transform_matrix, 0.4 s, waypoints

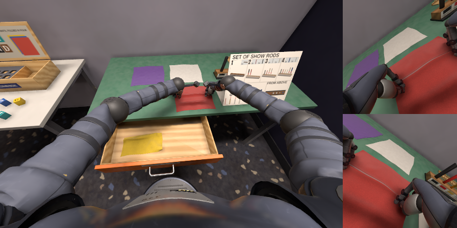R 679 -278 814, 2 9 -100, 100 2 2, 0, tips 11 50 119, 21 43 123, 4 66 124, -13 52 121, -28 54 109. L 674 -89 816, 2 -10 -100, -100 -1 -2, 8, tips 14 -41 126, 21 -51 126, 4 -77 125, -13 -48 121, -28 -49 109. Base. Head -3 54. Camera 122 -4 1381, 58 -3 -81, -5 -100 0
right matrix: -0.019 1.000 0.018 0.679 0.996 0.017 0.092 -0.278 0.092 0.019 -0.996 0.814; gripper: 0.000; thumb: 0.011 0.050 0.119; index: 0.021 0.043 0.123; middle: 0.004 0.066 0.124; ring: -0.013 0.052 0.121; little: -0.028 0.054 0.109
left matrix: 0.009 -1.000 0.018 0.674 -0.995 -0.011 -0.096 -0.089 0.096 -0.017 -0.995 0.816; gripper: 0.008; thumb: 0.014 -0.041 0.126; index: 0.021 -0.051 0.126; middle: 0.004 -0.077 0.125; ring: -0.013 -0.048 0.121; little: -0.028 -0.049 0.109
base: 0.000 0.000 0.000
head: -0.053 0.947

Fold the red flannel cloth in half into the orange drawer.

right matrix: -0.019 1.000 0.016 0.679 0.996 0.017 0.093 -0.279 0.092 0.017 -0.996 0.813; thumb: 0.017 0.063 0.113; index: 0.019 0.033 0.117; middle: 0.004 0.064 0.123
left matrix: 0.011 -1.000 0.018 0.675 -0.995 -0.012 -0.095 -0.089 0.096 -0.017 -0.995 0.814; gripper: 0.000; thumb: 0.019 -0.072 0.110; index: 0.019 -0.034 0.118; middle: 0.004 -0.068 0.123; ring: -0.013 -0.058 0.121; little: -0.028 -0.059 0.109
